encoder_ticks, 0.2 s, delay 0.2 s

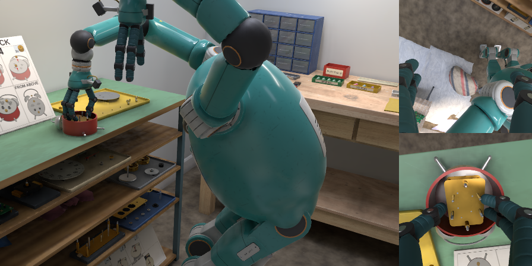R joints 135 54 -90 98 107 -79 7, 519 -49 55, 4 6 -100, 44 90 8, 51, tips 0 -36 146, 12 29 145, -12 35 147. L joints 78 145 -8 107 -31 115 -63, 248 362 328, 0 0 -100, 0 -100 0, 126, tips 0 75 145, 12 -74 147, -12 -74 147. Torso joints 328. Base. Camera 14 1334 559, 8 -93 -36, -99 -11 6
3586,2659,1022,3164,3268,1152,2133,51,0,-36,146,12,29,145,-12,35,147,2935,3694,1961,3266,1691,3360,1327,126,0,75,145,12,-74,147,-12,-74,147,328,0,0,2048

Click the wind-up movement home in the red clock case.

3584,2657,1020,3165,3266,1154,2135,57,0,-38,146,12,37,147,-12,36,147,2935,3694,1961,3266,1691,3360,1327,126,0,75,145,12,-74,147,-12,-74,147,328,0,0,2048
